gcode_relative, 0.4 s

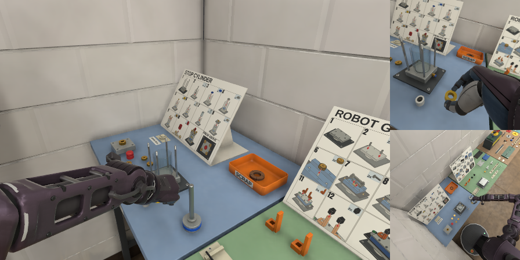R 425 -267 932, -1 46 -89, 100 3 0, 12, tips 13 21 104, 13 54 105, 5 37 54, -8 35 48, -18 34 44. Base. Camera 275 -691 1328, 46 77 -44, 86 -52 -1

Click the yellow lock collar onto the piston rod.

G91 G1 X17.2 Y-17.1 Z70.8 A0.0 B0.0 C0.0 S0.0
M100 (thumb) 0.7 6.3 -1.5
M100 (index) 0.9 -5.1 -1.9
M100 (middle) 0.0 -0.1 -1.5
M100 (ring) -0.9 1.5 -0.7
M100 (little) -0.2 1.0 -0.9
